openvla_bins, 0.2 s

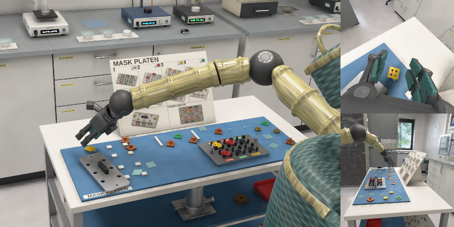R -295 79 1751, -59 49 64, 52 -37 77, 54. Camera 963, 6 -89 -46

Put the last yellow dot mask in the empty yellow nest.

128 137 133 128 128 128 89
